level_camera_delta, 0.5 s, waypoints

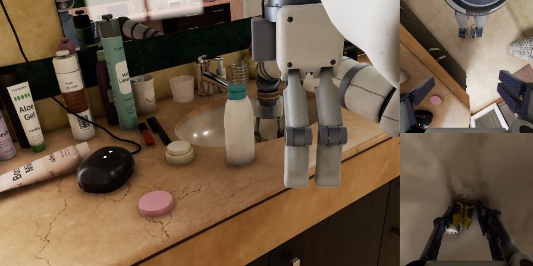R 167 511 974, 0 100 0, 98 0 -20, 49. L 88 181 322, 0 100 0, -12 0 -99, 120. Camera 1241, -4 43 90, 100 10 0

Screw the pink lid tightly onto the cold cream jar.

R500456499
